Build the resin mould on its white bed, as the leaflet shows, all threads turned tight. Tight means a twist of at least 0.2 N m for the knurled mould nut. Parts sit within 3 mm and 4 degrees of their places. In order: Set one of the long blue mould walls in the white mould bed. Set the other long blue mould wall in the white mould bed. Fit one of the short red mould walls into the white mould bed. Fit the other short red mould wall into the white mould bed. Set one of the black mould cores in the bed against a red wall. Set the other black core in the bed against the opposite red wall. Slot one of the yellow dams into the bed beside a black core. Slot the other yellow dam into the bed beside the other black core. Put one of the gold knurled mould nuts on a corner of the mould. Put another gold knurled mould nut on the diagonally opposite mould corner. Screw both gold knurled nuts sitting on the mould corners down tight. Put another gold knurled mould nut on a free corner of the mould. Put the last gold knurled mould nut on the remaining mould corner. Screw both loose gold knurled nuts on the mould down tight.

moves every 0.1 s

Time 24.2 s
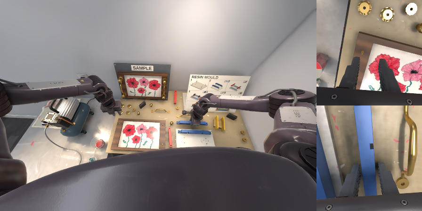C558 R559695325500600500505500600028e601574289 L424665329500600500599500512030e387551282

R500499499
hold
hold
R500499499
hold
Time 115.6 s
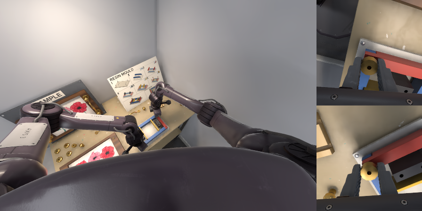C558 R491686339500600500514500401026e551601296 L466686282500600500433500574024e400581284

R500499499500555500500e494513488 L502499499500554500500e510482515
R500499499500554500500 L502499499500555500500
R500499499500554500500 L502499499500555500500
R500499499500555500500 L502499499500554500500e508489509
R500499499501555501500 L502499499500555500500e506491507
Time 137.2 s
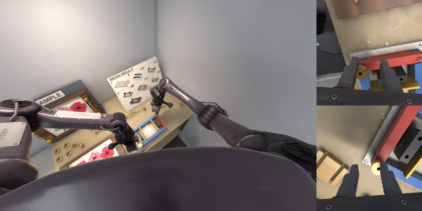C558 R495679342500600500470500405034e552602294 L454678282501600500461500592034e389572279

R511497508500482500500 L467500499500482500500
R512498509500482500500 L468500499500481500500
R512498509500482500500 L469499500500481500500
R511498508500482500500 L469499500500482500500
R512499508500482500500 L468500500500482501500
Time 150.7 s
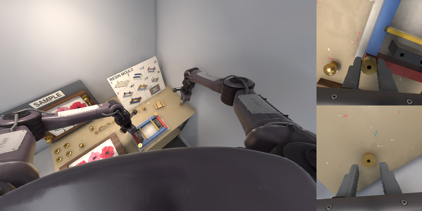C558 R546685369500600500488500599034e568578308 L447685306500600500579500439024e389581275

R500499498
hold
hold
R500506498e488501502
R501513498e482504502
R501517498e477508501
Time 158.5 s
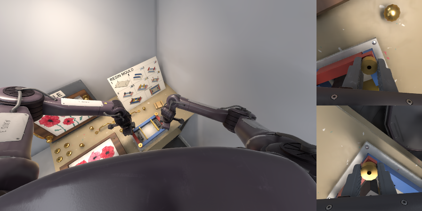C558 R509685315500600500468500405024e577601289 L447685306500600500494500600024e395565288

R501500500500552500500e498500501 L502501500500552499500
R501500500500552500500e498501500 L502501499500549499510
R501500499500553500500e498500501 L502501499500533500500
R501501499500550500510 L502501499500515500500
R501501499500533500500 L502501499500503500500
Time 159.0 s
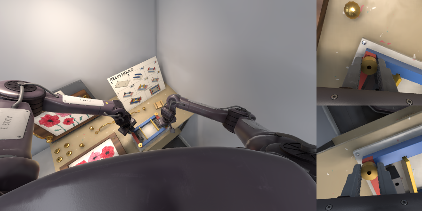C558 R509686315500600500404500473024e577602288 L447685306500600500559500581024e397562290

R501500499500515500500 L502501499500493500500
R501500499500502500500 L501500499500474500500
R500500499500492500500 L500499499500455500500
R500499499500473500500 L499499499500447500500
R499499498500455500500 L500499499500445500500
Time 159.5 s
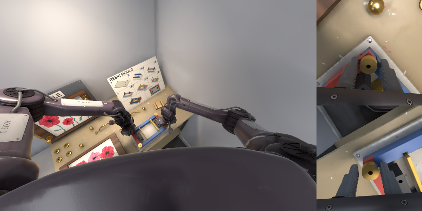C558 R509686315500600500403500476034e576601288 L447685306500600500515500599034e394567286

R499499498500447500500 L500499499500445500500
R500500499500445500500e500486514 L500500499500445500500
R501500500500445500500 L500500499500445500500
R501499500500445500500 L500500499500445500500
R500499499500445500500 L501499499500446501500
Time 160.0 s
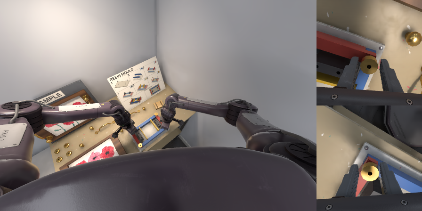C558 R509686315500600500478500402034e577595294 L447685306501600499416501554034e390575280

R501499499500445500500 L501499498500446501500
R501499499500445500500 L500499499501445500500e498510492
R500500498500445500500 L500500499501445500500
R499500499500446500500 L500500499500446500500
R500499499500446500500 L500500499500445500500
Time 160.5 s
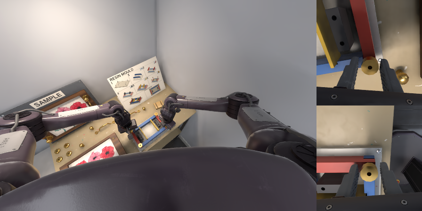C558 R509686315500600500566500425034e576589299 L447685306500600500406500465034e389581275

R500499499500445500500e495485512 L500499499500445500500
R501499499500445500500 L501499499500446500500
R501499499500445500500 L501500499500445500500
R501499499499446500500 L501500499500445500500e503509495
R500499499499446500500 L501499499500445500500
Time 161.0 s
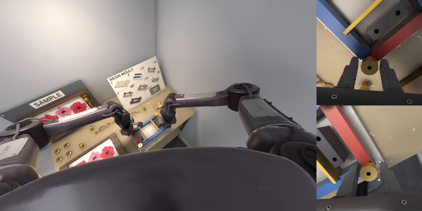C558 R509686315500600500596500529034e574581305 L447685306500600500494500400034e389587270

R500500499500445500500 L501499499500445500500
R501500499500445500500 L500500498499446500500
R500499499500445501500 L500499499500446500500
R500499499500445501500e489484509 L500499499500445500500
R501499499500445500500 L501500499500445500500
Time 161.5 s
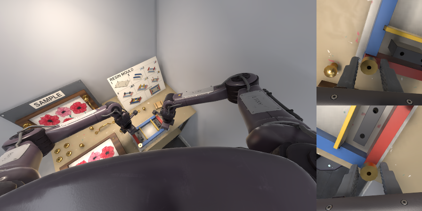C558 R509686315500600500523500597034e570573309 L447685306500600500583500444034e389593264

R500499500500446500500 L501500499500446500500e505508496
R500499499500446500500 L500500499500449500466
R501499499500445500500 L500499499500465500500
R501500499500449500466 L501499498500484500500
R500499499500466500500 L501499499500498500500
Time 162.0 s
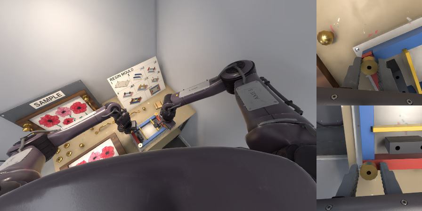C558 R509686315500600500429500571034e563565313 L447686306500600500599500514025e391597261

R501499499500484500500 L501499499500504500500
L501499499500504500500
hold
R500499499500500500500
hold
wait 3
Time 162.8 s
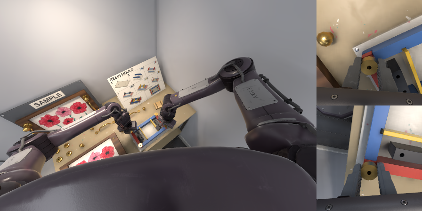C558 R509686315500600500420500560024e562563314 L447686306500600500599500510024e391597262

R500499499500503500500 L501499499500523500500
R500499499500509500500 L501499499500546500500
R500500499500527500500 L501499499500554500500
R500500499500545500500 L501499499500555500500
R500500499500554500500 L501499499500555500500e499488512
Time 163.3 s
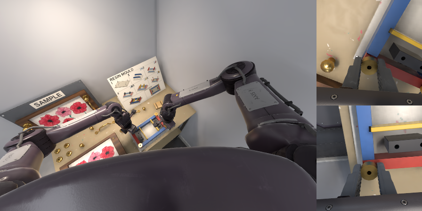C558 R509686315500600500448500586024e565567312 L447686306500600500579500439024e390593265

R500500499500555500500 L501499499500555500500
R500500499500556500500 L501499499500555500500
R500500500500556500500 L501499499500555500500
R500500500501555500500 L501499499500555500500
R500500500501555500500e506514493 L501499499500555500500
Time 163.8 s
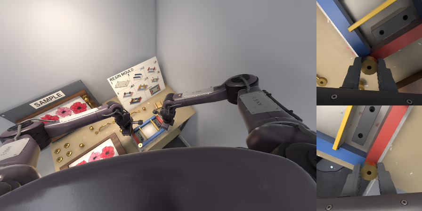C558 R509686315500600500547500588024e571576308 L447686306500600500487500401024e389588270

R500500500501556500500 L501499499500555499500e501488512
R500500501501556500500 L501499499500554499500
R500500501501556500500 L501499499500554500500
R500500501501556500500 L501499499500555500500
R501500501501555500500 L501499499500555499500
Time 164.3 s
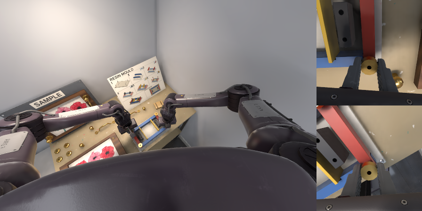C558 R509686315500600500600500503024e575584303 L447686306500600500408500460024e389581275

R501500501501555500500 L501499499500555500500e503487511
R501500501500556500500 L501499499500555500500
R501500501500556499500e500511493 L501499499500555499500
R502500501501556499500 L501499499500555500500
R502500501500556499500 L501499499500555500500
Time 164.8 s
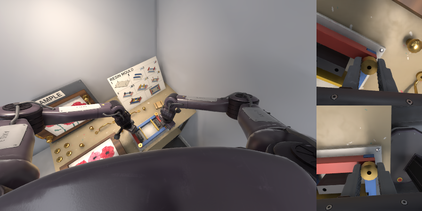C558 R509686315500600500553500415024e577590298 L447686306500600500420500559024e391575281

R502500500500555499500 L501499499500555500500
R502500500501555500500 L501499499500554500500e508484513
R502500500500555500500 L501499499500554500500
R502500500500555499500 L501499499500555500500
R502500499500555499500e498510493 L501499499500555500500
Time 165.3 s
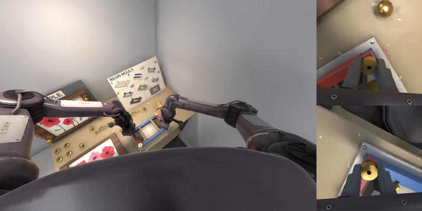C558 R509686315500600500453500412024e577597292 L447686306500600500510500599024e395567286

R502500499500555500500 L501499499500551500510
R502500499500554500500 L501499499500534500500
R502500499500551500510 L501499499500516500500
R501500499500535500500 L501499499500503500500
R501500499500515499500 L500499499500492500500
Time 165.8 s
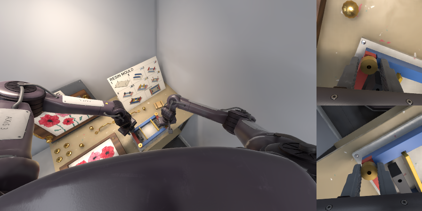C558 R509686315500600500401500483024e577602287 L448685306500600500559500581034e397563289

R501500499500502500500 L500500500500473500500
R501500499500492500500 L500500500500455500500
R500499498500473500500 L500499499500446500500
R499498499500455500500 L500499499500445500500
R500499499500447500500 L500500499500445500500
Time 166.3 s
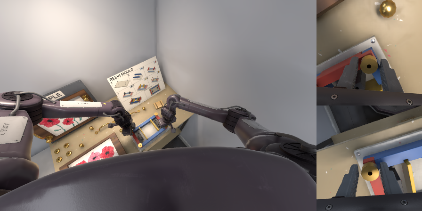C558 R509686315500600500413500450034e577601289 L447685306501600500484500599034e393569284

R500499499500446500500e499486513 L500500499500446501500
R500499499500445500500 L500499499500445501500
R501499499500445500500 L500499499500445500500
R501500499500445500500 L500500499500446500500
R500499499500445500500 L501499499500446500500e499510494
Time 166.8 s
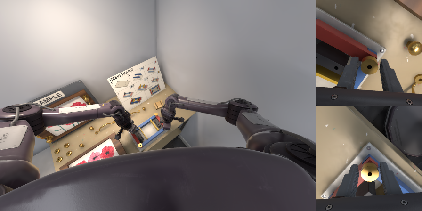C558 R509686315500600500499500400034e577594294 L447686306500600500407500536034e390577278

R500499499500446500500 L500499499500445500500
R500499499500446500500 L501499500500445500500
R500500499500445500500e496486512 L500500499500445501500
R500499499500445500500 L500500499500446501500
R501499499500445500500 L500500499500445500500
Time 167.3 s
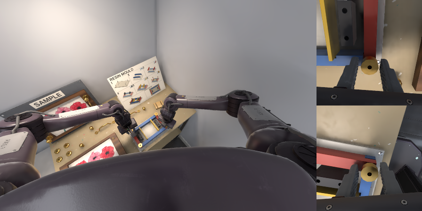C558 R509686315500600500586500449034e576587300 L447686306500600500422500438034e389583274

R501499499500445500500 L501499499500445500500
R500499499500445500500 L501499498500445500500
R500499499499445500500 L501499498500445500500e502508494
R501500499500446500500 L500500499500445501500
R500500499500446501500 L501500500500445501500
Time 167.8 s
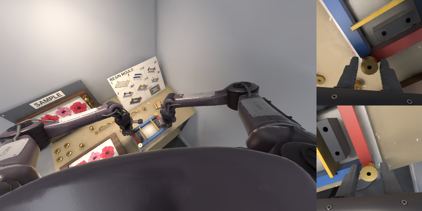C558 R509686315500600500588499548034e573580305 L447686306500600500515500401034e389589269

R501499499500445500500e490483511 L501500499500446500500
R501499499500445500500 L500499499500446500500
R500499499500445500500 L500499499500446500500
R500499499500446500500 L501499499500445500500
R500499499500446500500 L500499499500445500500e504508495
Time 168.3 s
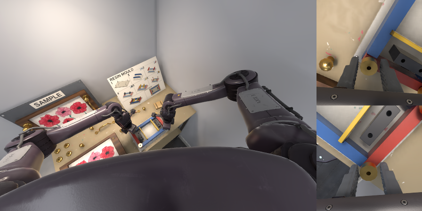C558 R509686315500600500503500600034e568571310 L448686306501600500593499462034e390595263

R501499499500445500500 L500499499500449501466
R501499499499445500500 L501500499500466501500
R501499499499449500466 L501500499500485500500
R500499499500466500500 L501499499500497500500
R500500499500484500500 L501499499500503500500
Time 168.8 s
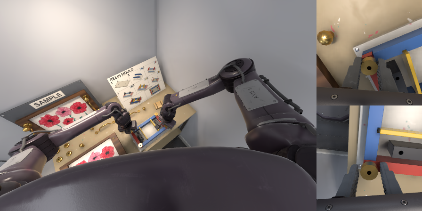C558 R509686315500600500423500564034e562564313 L447686306500600500599500514024e391597262

R501500499500495500500 L501499499500504499500
hold
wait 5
R501499500
hold
hold
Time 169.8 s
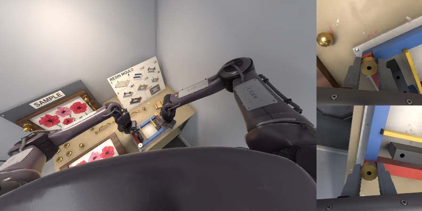C558 R509686315500600500420501560024e562563314 L447686306500600500599500510024e391597262

R501499501500503500500 L501499499500523500500
R501499501500509500500 L501499499500546500500
R501499500501527500500 L501499499500554500500
R501499500501545500500 L501499499500555500500e497488511
R501499501501553500500 L501499499500555500500
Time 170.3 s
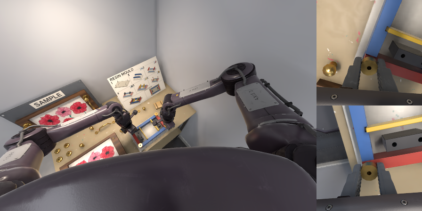C558 R509686315500600500458501591024e565567312 L447686306500600500572500431024e390593265

R501499501501555500500 L501499499500555499500
R501499501501555500500 L501499499500555499500
R501499501501555500500 L500499499500555500500
R501499501501555500500 L500499499500555500500
R501499501501555500500 L500499499500555500500e500487511
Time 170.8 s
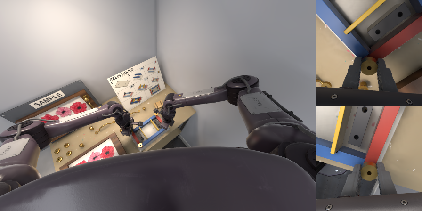C558 R509686315500600499557501582024e572576308 L447686306500600500477500403024e389588270

R501499502501555500500 L500499499500555500500
R501499502501555499500e504512493 L500499500500554500500
R501499502501555499500 L501499500500554500500
R501499502501555499500 L501499500500555500500
R501499502501555499500 L501499500500555500500
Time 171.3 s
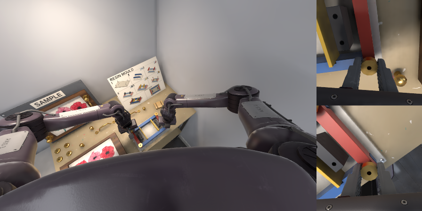C558 R509686315500600500600500493024e575584303 L447686306500600500405500470024e390582275

R501499502501555500500 L501499500500555500500
R502499502500555500500 L501499500500555500500e504487512
R502499502500555499500 L501499500500555500500
R502499502501555499500e500510493 L501499500500554500500
R502499502501555499500 L501499500500554500500
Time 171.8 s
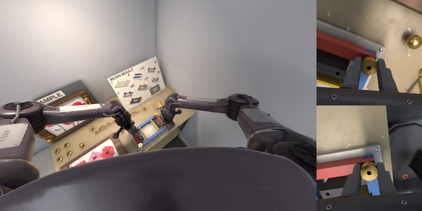C558 R509686315500600500544500410024e577591298 L447686306500600500426500567024e391575281

R502499502501555499500 L501499500500555500500
R502499501500555499500 L502499500500555500500
R502499501500555499500 L502499500500555500500e509485513
R502499501500555500500 L502499500500555500500
R502499501501555500500 L502499499500555500500
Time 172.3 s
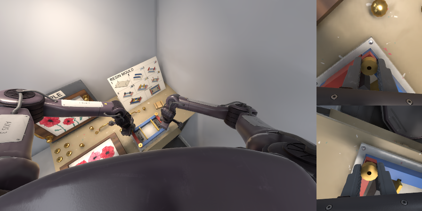C558 R509686315500600500444500417024e578598292 L447686306500600500521500598024e395567286

R502499501501555499500e498509493 L502499499500551500510
R502499501500555500500 L502499499500534500500
R502499501500551500510 L502499499500515500500
R502499500500534500500 L502499499500502500500
R502499500500516500500 L502499499500493500500
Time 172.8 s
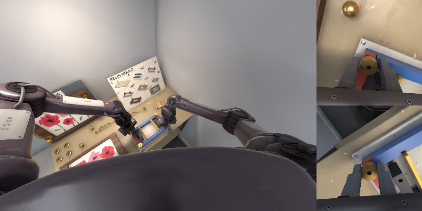C558 R509686315500600500401500484024e577603287 L448686306500600500557500582034e397563289

R502499500500503499500 L501499499500473500500
R501500499500492500500 L500499499500455500500
R499500499500473500500 L499500498500447500500
R499499499500455500500 L499500499500445500500
R499499498500447500500 L499500499500445500500
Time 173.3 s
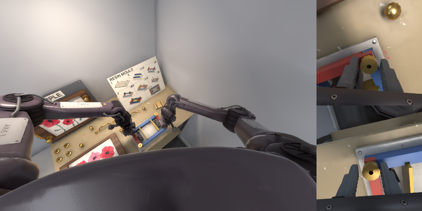C558 R510686315501600500419500442034e577601289 L447686306500600500473500596034e393570284

R500499499500445500500 L500499499500446500500e497513492
R500499499500445500500 L501499499500446500500
R501499499500446501500e500486513 L501499499500445500500
R501499499500445501500 L500500499500445500500
R501499499500445500500 L500500499500445500500
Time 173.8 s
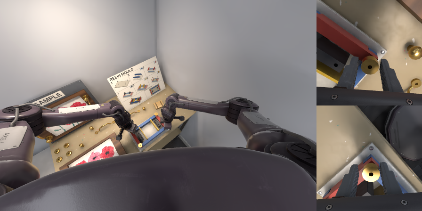C558 R510686315500600500499500400034e577594295 L447686306500600500407500536034e390577278

R500500498500445500500 L500499499500445501500
R499499499500445500500 L500499499500446500500e501510494
R500499499500445500500 L501499499500445500500
R500499499500445500500 L501499499500445500500
R501499499500446500500 L500500499500445500500
